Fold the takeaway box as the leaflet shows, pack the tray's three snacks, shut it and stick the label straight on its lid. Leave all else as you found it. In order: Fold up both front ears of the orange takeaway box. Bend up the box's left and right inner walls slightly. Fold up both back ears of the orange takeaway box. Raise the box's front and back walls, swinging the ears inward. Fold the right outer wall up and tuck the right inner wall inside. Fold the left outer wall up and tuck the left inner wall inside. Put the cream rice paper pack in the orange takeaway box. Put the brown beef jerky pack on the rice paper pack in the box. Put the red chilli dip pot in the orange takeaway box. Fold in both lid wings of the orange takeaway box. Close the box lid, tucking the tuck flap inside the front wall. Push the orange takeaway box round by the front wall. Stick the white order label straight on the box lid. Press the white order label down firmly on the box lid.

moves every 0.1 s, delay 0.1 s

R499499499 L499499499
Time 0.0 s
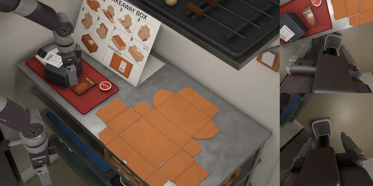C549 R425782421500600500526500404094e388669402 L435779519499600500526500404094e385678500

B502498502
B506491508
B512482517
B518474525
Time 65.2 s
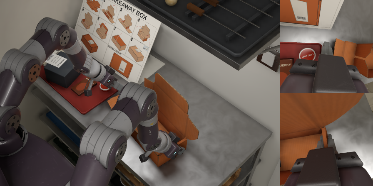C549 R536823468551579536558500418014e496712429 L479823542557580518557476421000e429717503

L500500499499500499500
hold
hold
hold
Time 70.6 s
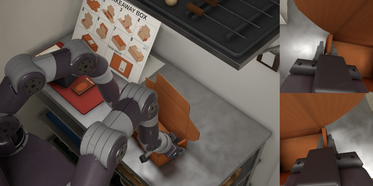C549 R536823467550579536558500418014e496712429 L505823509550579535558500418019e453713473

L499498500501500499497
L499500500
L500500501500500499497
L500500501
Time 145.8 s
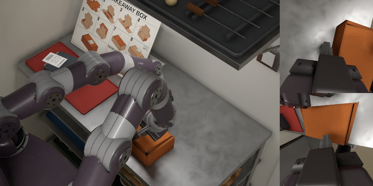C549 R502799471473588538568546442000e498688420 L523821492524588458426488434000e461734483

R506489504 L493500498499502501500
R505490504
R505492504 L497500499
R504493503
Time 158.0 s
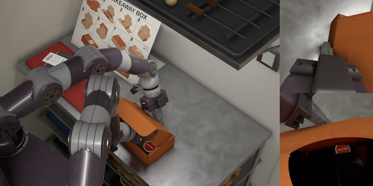C549 R508822487556566550566500425000e472717442 L519820491523588458425489435000e460729483

R499506499498500503500
R500504499
R500504498
R500504498
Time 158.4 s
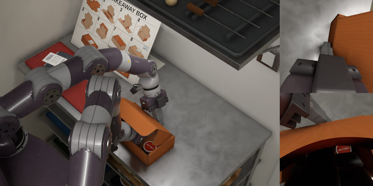C549 R508823487554568549566501425000e473717442 L519820491523588458425489435000e460729483

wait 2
R501503499
R502502499
R503502500499500500500
R503502501500500499500
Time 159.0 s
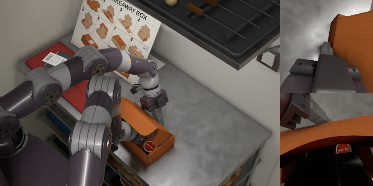C549 R508823488555568549566500425000e474717442 L519820491523588458425489435000e460729483

R503502502
R504502502501500499500
R504502502
R503502501
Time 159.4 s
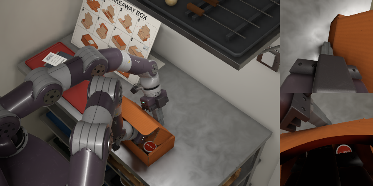C549 R510823489556566550566500425000e474718442 L519820491523588458425488435000e460729483

hold
hold
hold
R500498499500500499500
R500495498
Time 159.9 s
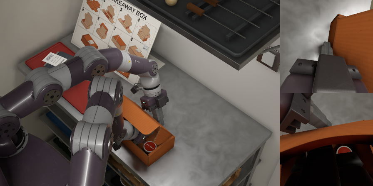C549 R510823489556566550566500425000e474718442 L519820491522588458425488435000e460729483

R498491498503500497500
R495489496505500495500
R492487492507500492500
R489486489509500489500
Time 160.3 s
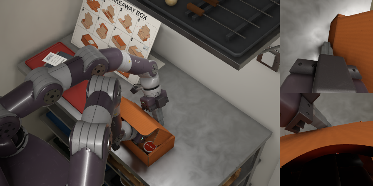C549 R509819488560560553566500425000e471718442 L519820491523588458425488435000e460729483

R488487489511500488500
R489488490511500488500
R489489489510500489500
R487489487508499491500
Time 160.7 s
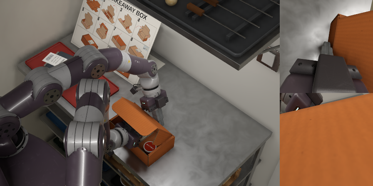C549 R504814484568541561566500425000e463723443 L519820491523588458425489435000e460729483

R486489486505500494500
R485490486
R483491485498500503500
R482491483493500507500
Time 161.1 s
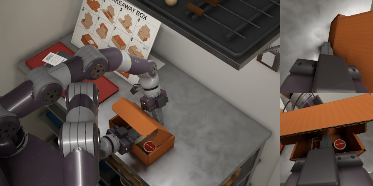C549 R498810478570534563567500425000e455721441 L519820491523588458425489435000e460729483

R482490482490500511500
R482489482489500513500
R483488485492496514500e504462488 Le500502500
R485489487496491515500
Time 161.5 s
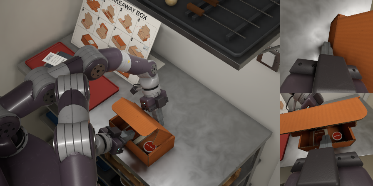C549 R489805471562553558568501427000e453704435 L519820491523588458425489435000e460729483

R488489488498489515500
R490489489499489516500
R492488491500490517500
R494487493500491517500
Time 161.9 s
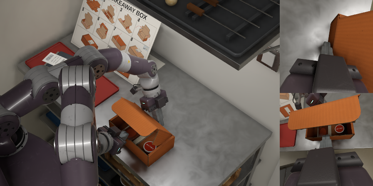C549 R484801466538566565577516438000e463693428 L519820491523588458425489435000e460729483

R495487493500491517500
R495487493500490517500
R495486493501490517500
R496486493501491516500
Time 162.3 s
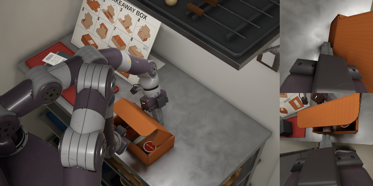C549 R482795464512572569578536449000e476684420 L519820491523588458425489435000e460729483

R496488494500492514500
R497491496500494511500
R498494497500496507500
R499496498500498503500
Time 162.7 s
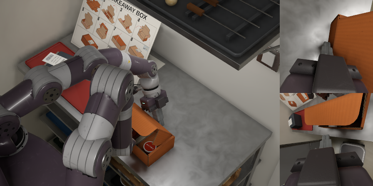C549 R481790462492572569575550457000e483681414 L519820491523588458425489435000e460729483

R499498498500499501500
R499499499
hold
hold
R499506505500504493517
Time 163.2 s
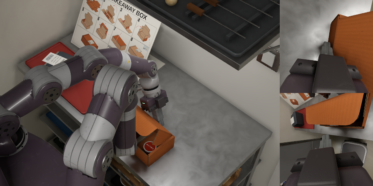C549 R481790461489572569575552458000e484680414 L519820491523588458425489435000e460729483

R499512510500508486535
R498514511499509483500
R498513510499509482517
R499513509500509482500
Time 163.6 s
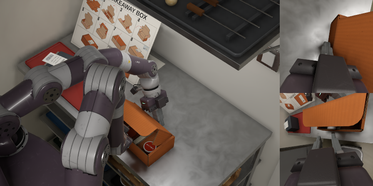C549 R481795466510572569578537450049e471686422 L519820491523588458425489435000e460729483

R499513509500509482518
R499512510500510482500
R499511510500509483505
R502510509501508485500
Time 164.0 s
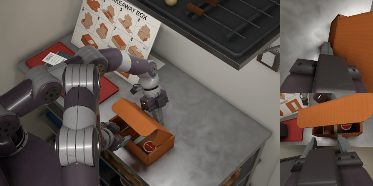C549 R480801471538566565577516439075e456696430 L519820491523588458425489435000e460729483

R506509510503507488505
R509508511503506490500
R509507510503505490500
R509506509504505491500
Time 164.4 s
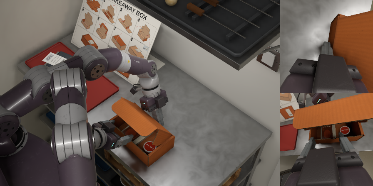C549 R483805476555556562573505431080e451706436 L519820491523588458425489435000e460729483

R507505507505504492500
R504502504503502495500
hold
R501499499501500499504e501502496 Le500501500
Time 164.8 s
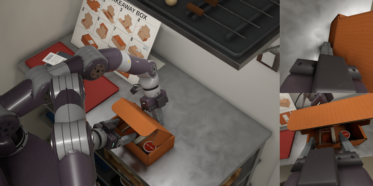C549 R486807479563547562570502428080e450711438 L519820491523588458425489435000e460729483

R504501502502502497500e500510498 Le500500500
R507503506504503494500
R512506511506502492500
R515508514507501491500
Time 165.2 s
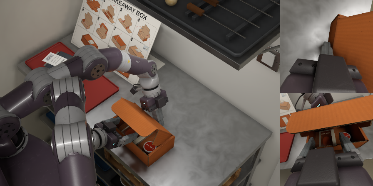C549 R488808481567541562568501426084e450719439 L519820491523588458425489435000e460729483

R516508514505500494500
R515508512501500499500
R514508511497500504500
R513509510494499507500
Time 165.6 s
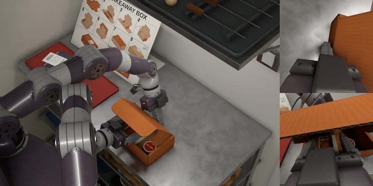C549 R495812488570534563567500426084e456725442 L519820491523588458425489435000e460729483

R511509510492499510500
R510509509490500511510
R508510507489500511500
R505511506490500511500
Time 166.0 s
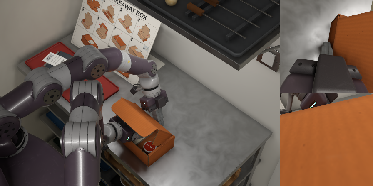C549 R500817492563551558567500426094e464720442 L519820491523588458425489435000e460729483

R502510506491500510500
R501509504493500509500
R500509501495500507500
R500508500496500505500
